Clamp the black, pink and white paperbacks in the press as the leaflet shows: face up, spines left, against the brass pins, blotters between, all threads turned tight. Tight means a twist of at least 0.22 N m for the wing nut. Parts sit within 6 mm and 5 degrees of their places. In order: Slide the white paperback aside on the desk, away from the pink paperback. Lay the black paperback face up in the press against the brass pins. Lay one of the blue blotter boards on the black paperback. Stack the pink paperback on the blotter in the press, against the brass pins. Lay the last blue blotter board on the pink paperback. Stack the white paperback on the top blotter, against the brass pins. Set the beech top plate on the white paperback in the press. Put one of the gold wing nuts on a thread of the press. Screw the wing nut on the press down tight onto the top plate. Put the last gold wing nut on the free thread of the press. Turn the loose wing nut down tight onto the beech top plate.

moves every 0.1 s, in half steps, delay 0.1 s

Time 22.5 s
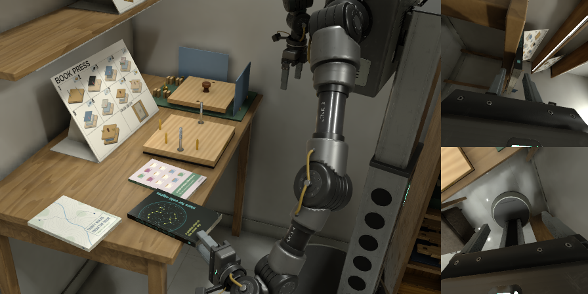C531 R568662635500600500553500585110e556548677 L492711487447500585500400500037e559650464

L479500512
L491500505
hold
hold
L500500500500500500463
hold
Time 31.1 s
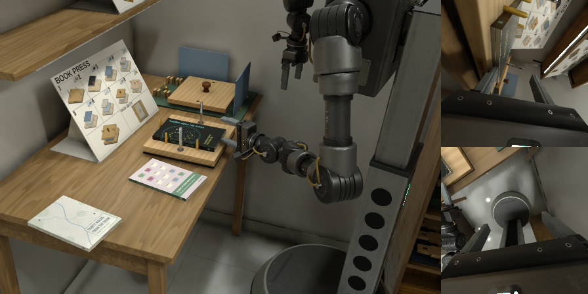C531 R568662635500600500553500585110e556548677 L509692602430508571491400503068e578669496

L526492495501502502460
L540488495500504506460
L544482502497508511460
L536480517493514519467
L523480531489520526500
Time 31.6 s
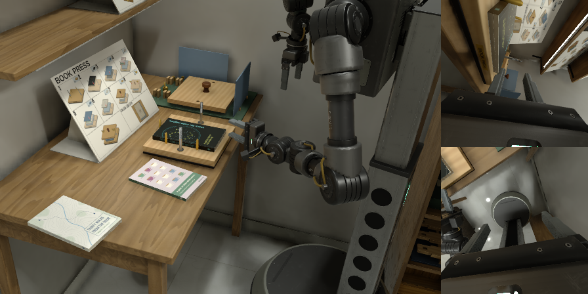C531 R568662635500600500553500585110e556548677 L517689602432506573497400505032e581668493

L513480538488522531500
L512482540488524531500
L509482539488524531500e439504499
L512480540488524531500e435502500
L512480540488524531500
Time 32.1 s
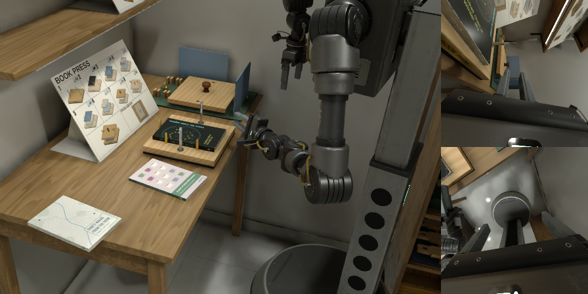C531 R568662635500600500553500585110e556548677 L520684612449498586526404513020e568669493

L514482540488524531500
L512484540488524531500
L508482543488524531500
L505480546488524531500
L502480549487524529500
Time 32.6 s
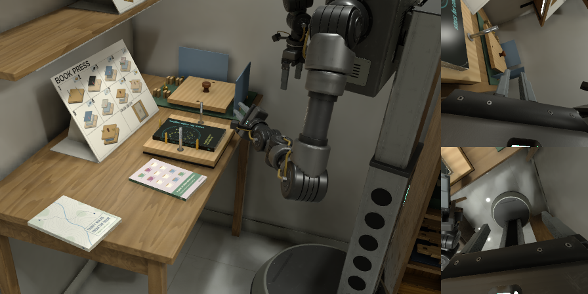C531 R568662635500600500553500585110e556548677 L523679623468496595553417515020e554668496

L500482552487526529500
L500482552488526531500
L500482552488524531500
L498482552487524529500
L498482552487524529500
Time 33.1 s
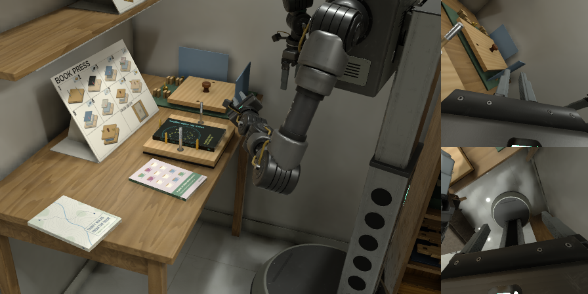C531 R568662635500600500553500585110e556548677 L523675636488500599575434509020e536667504

L500482550488524531500
L500482550488524531500
L500484550488526531500
L501486548487526529500
L501486548488524531500
